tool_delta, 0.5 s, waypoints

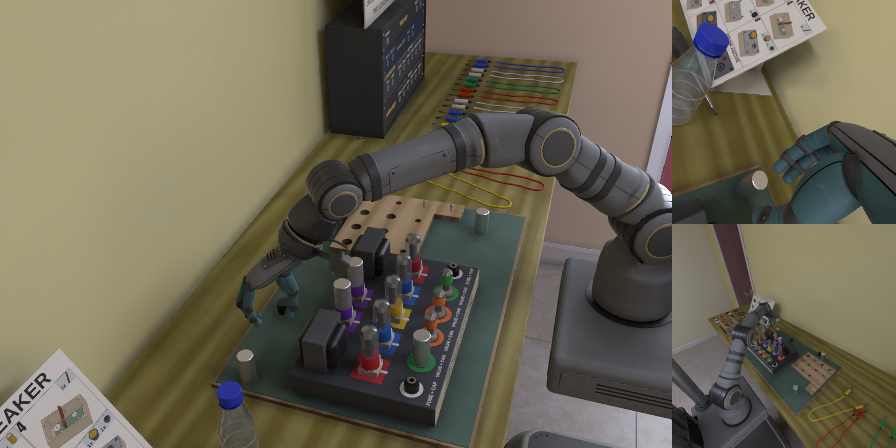R -126 638 724, 1 100 0, -99 1 -17, 33, tips 12 17 105, 18 62 105, 3 62 105. Base. Camera 781, -3 55 83, 100 5 0

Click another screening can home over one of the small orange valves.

R488553558499500500500t500500500i500500500m500501500 B500500500
